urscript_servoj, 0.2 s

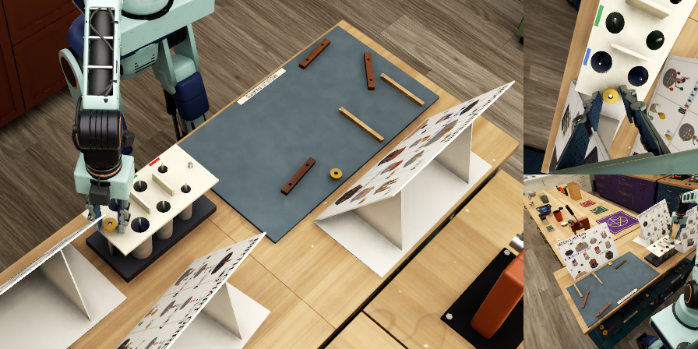R joints 45 45 9 70 -7 66 -170, 501 -389 143, 0 0 -100, 72 70 0, 36. Torso joints 406. Base. Camera 1296 -801 1539, -41 42 -81, 62 78 9
servoj([0.7793, 0.7784, 0.1568, 1.2167, -0.1216, 1.1509, -2.9629])
rq_move(189)
set_torso([0.406])
set_base([0.000, 0.000, 0.0000])

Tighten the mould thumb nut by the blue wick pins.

servoj([0.7798, 0.7781, 0.1567, 1.2170, -0.1211, 1.1505, -2.9611])
